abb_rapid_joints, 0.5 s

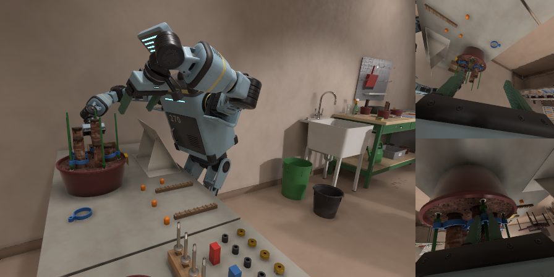R joints 115 68 -110 105 -52 49 -70, 466 -256 934, 6 68 -73, -100 8 -1, 17. L joints 135 56 -93 68 -47 92 -61, 555 345 1206, 10 -64 -76, 99 16 0, 88. Torso joints 444. Base. Camera 892 977 1301, -69 -68 -25, -71 71 4
T_ROB_R: MoveAbsJ [114.9,68.3,-109.7,105.2,-52.0,49.1,-69.5], vmax, fine, tool0;
T_ROB_R: g_MoveTo 16.7;
T_ROB_L: MoveAbsJ [134.7,56.4,-92.7,68.4,-47.2,91.6,-61.3], vmax, fine, tool0;
T_ROB_L: g_MoveTo 88.5;
Set_torso [444.4];
Set_base [0.0,0.0,0.0];

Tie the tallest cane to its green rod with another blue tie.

T_ROB_R: MoveAbsJ [114.0,67.7,-110.9,104.6,-51.7,47.5,-71.0], vmax, fine, tool0;
T_ROB_R: g_MoveTo 33.7;
T_ROB_L: MoveAbsJ [134.7,56.4,-92.7,68.3,-47.2,91.7,-61.4], vmax, fine, tool0;
Set_base [-0.1,0.0,0.0];
